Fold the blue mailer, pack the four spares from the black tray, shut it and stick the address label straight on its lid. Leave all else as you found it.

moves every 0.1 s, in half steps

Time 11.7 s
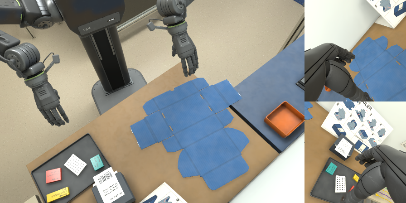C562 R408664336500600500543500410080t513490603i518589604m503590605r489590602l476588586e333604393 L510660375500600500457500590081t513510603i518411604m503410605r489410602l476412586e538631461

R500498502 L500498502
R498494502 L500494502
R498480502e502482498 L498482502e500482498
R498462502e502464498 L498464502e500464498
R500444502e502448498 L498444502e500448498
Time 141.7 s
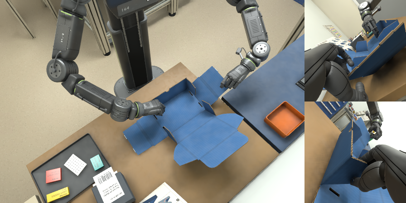C562 R489721357538592498584466543000t506535603i518538602m507546606r491536547l482535542e394678387 L561713380462587469567549555023t514485590i514436592m505464562r492466556l482467550e580665474

hold
hold
Lt500497500i500504500
Rt515525487i497486491 Lt500496500i500505500
Li500505500
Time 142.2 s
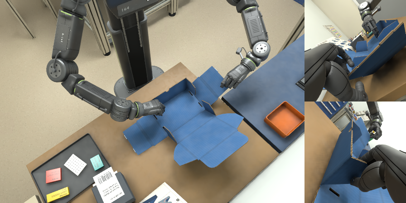C562 R489721357538592498584466543000t507535603i518538602m507546606r491536547l482535542e394678387 L561713381462587469567549555019t514483590i514439592m505464562r492466556l482467550e580665474

Lt501497500i501505500
Lt501498500i501505500
Lt501498500i501505500
Lt500497500i500505500
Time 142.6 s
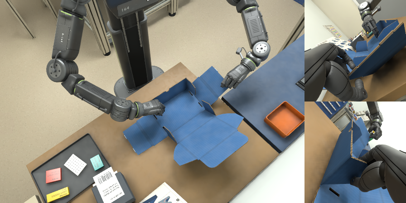C562 R489721357538592498584466543000t507535603i518538602m507546606r491536547l482535542e394678387 L561713381462587469567549555013t515480590i515445592m505464562r492466556l482467550e580665474

Lt500497500i500505500
Lt500496500i500505500
Ri497486491m497479486 Lt500496500i501505500
Lt500496500i501505500
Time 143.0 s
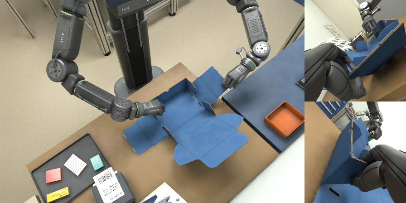C562 R489721357538592498584466543000t507535603i518538602m506546606r491536547l482535542e394678387 L561713381462587469567549555006t515476591i515450592m505464562r492466556l482467550e580665474

Lt500497500i501505500
Lt500497500i500505500
Lt500497500i500505499
Lt500496500
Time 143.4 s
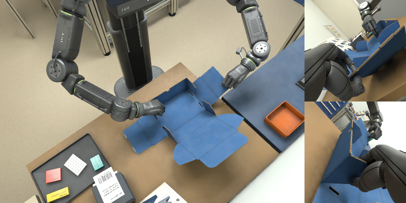C562 R489721357538592498584466543000t507534603i518539603m505546606r491536547l482535542e394678387 L561713381462587469567549555000t515472591i516456592m505464562r492466556l482467550e580665474

Rt516526487 Lt500498500i500501500
Lt501493496i502507495m500500499r500500499
Lt502487492i503513491m500500497r500500497l500500498
Lt502482488i503517486l501500498
